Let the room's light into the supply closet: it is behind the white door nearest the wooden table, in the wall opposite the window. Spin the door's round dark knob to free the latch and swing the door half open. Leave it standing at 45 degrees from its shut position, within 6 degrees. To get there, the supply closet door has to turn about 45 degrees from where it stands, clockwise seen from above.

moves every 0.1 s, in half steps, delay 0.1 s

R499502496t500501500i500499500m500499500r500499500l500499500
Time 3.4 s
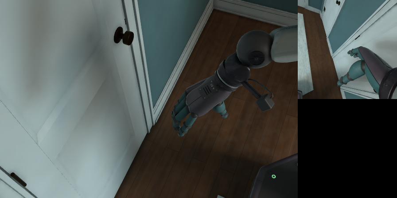C559 R521700349500600500406499465096t515488623i521606624m504606625r487607622l472604602e629626351

R497506503504498501500t500505501i500495501m500495500r500495500l500497502
R495512515511496503500t500504501i500494501
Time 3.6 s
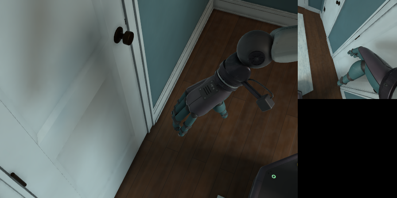C559 R521700349499600500406499465096t515489623i521605625m504606625r487606622l472603603e629626351

R492520530521492505500t500506501i500494501m500495500r500495500
R492526541527490505500m500495500r500496500l500498501
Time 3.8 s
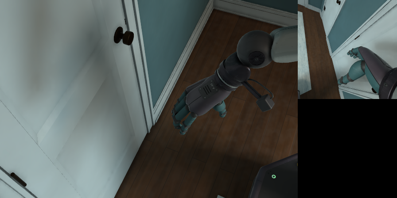C559 R521701351498600503407499464094t515492624i521600625m504602625r488602622l472602604e629626351

R491532551532488508500t500511502i500496501m500498500l500497502
R488536559538486508500t500501500i500500499r500498500
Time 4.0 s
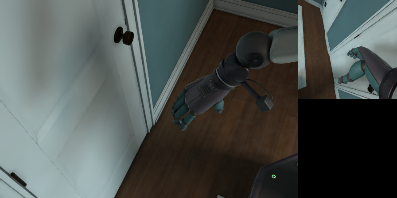C559 R520703355496599512408501461088t515495624i521598626m504599625r488600622l472601604e628626351

R487540565541484508500t500510501i500495500m500498500
R487542568544482508500t500497500i500501500m500499500
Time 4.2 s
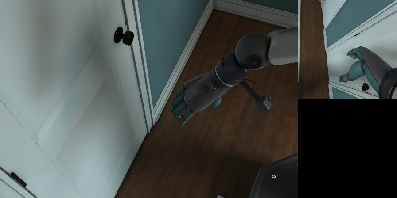C559 R519706361493597522410503457084t515499625i521596626m504599625r488599622l472598606e628626351

R487542568544482508500t500497499i500501500
R487542568544482508500
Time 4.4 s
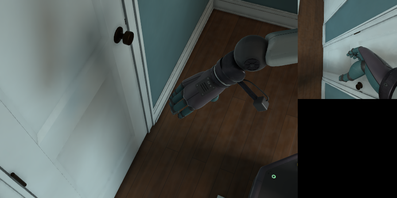C559 R518710368489593534412507453081t515500626i521596626m504598625r488598622l472597606e626626352

R485542568542484506500
R485542568542482506500
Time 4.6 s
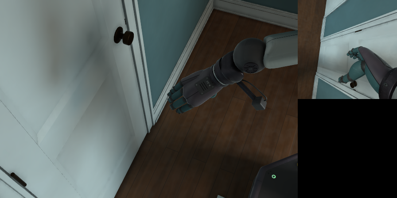C559 R517713375485588545414511450085t515497624i521597625m504598625r488598622l472597606e625626352

R485544568544482505500
R485544568544482505500
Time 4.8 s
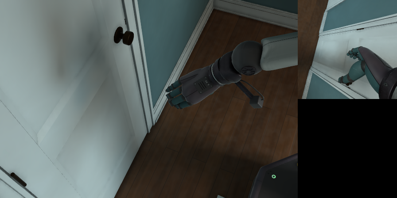C559 R516716382481582555417516447086t515496624i521597625m504598625r488598622l472597606e622627352

R485546565544482505500
R482546565542482504500
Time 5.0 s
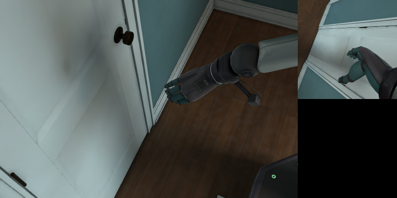C559 R515719389477573564419522445086t515496624i521597625m504598625r488598622l472597606e619627352

R483548566544482502500
R482546568544482502500
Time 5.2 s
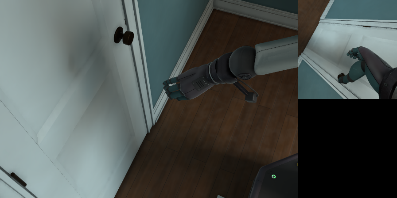C559 R513723395473565571422529444086t515496624i521597625m504598625r488598622l472597606e616628352

R482546570544482502500
R482546573542482501500
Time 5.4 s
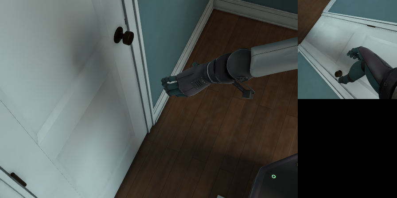C559 R512726402468555578425536444086t515496624i521597625m504598625r488598622l472597606e610630351

R480548575544480499500
R479548576544480499500
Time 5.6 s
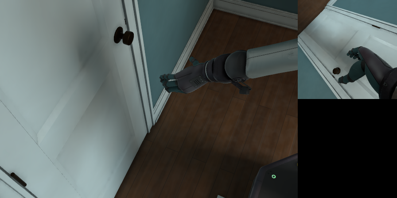C559 R510729409464544582428543445086t515496624i521597625m504598625r488598622l472597606e604632350

R477548575542480498500
R477548575542480498500
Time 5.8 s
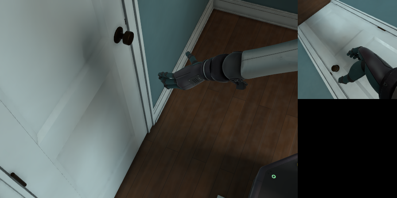C559 R508733416459534585432550447086t515496624i521597625m504598625r488598622l472597606e598635350

R476546576543478495500
R474546577543478495500
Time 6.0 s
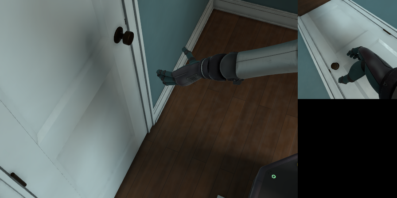C559 R506736423454523586435557450086t515496624i521597625m504598625r488598622l472597606e591640350

R472546580541476494500
R469546580540476495500
